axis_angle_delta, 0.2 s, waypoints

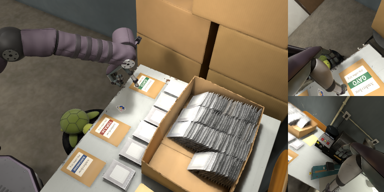R 486 53 360, 0 0 -100, 100 0 0, 114, tips 15 -24 137, 21 109 141, 4 109 141, -13 110 136, -28 111 118. L 472 687 18, 42 0 -91, 91 0 42, 73, tips 15 2 140, 24 -86 140, 7 -86 140, -9 -32 70, -22 -32 62. Camera 924 38 951, -31 53 -79, 87 49 -1

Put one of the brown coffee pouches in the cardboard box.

right position: 0.0 0.0 0.0
left position: 0.5 3.1 0.0; rotation: 0.24 -0.82 -0.52 0.2; gripper: 7.5; thumb: 0.0 0.0 0.0; index: 0.0 0.0 0.0; middle: 0.0 0.0 0.0; ring: 0.0 0.0 -0.1; little: 0.0 0.0 -0.1
